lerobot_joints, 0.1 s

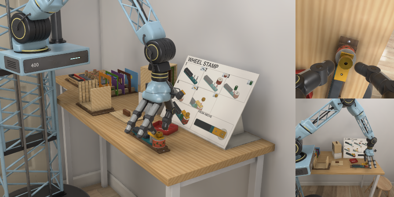R joints -12 47 -5 96 6 38 93, 760 100 87, 0 0 -100, 0 -100 0, 35, tips 0 -30 176, 30 125 157, 0 28 178, -30 125 157. Torso joints 611. Base. Camera 1678 -856 609, -68 67 -30, 70 71 0
{"j1.pos": -11.6, "j2.pos": 46.7, "j3.pos": -4.9, "j4.pos": 95.9, "j5.pos": 6.0, "j6.pos": 37.8, "j7.pos": 93.4, "grip.pos": 23, "thumb_x.pos": 0.0, "thumb_y.pos": -30.3, "thumb_z.pos": 176.0, "index_x.pos": 30.3, "index_y.pos": 124.6, "index_z.pos": 156.8, "middle_x.pos": 0.0, "middle_y.pos": 28.1, "middle_z.pos": 178.2, "ring_x.pos": -30.3, "ring_y.pos": 124.6, "ring_z.pos": 156.8, "t1.pos": 611.0, "forward.pos": 0.0, "left.pos": 0.0, "turn_left.pos": 0.0}

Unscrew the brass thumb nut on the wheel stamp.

{"j1.pos": -11.4, "j2.pos": 47.3, "j3.pos": -4.9, "j4.pos": 96.1, "j5.pos": 6.1, "j6.pos": 36.8, "j7.pos": 93.1, "grip.pos": 17, "thumb_x.pos": 0.0, "thumb_y.pos": -25.3, "thumb_z.pos": 176.0, "index_x.pos": 30.3, "index_y.pos": 124.7, "index_z.pos": 156.7, "middle_x.pos": 0.0, "middle_y.pos": 23.0, "middle_z.pos": 178.2, "ring_x.pos": -30.3, "ring_y.pos": 124.7, "ring_z.pos": 156.7, "t1.pos": 611.0, "forward.pos": 0.0, "left.pos": 0.0, "turn_left.pos": 0.0}
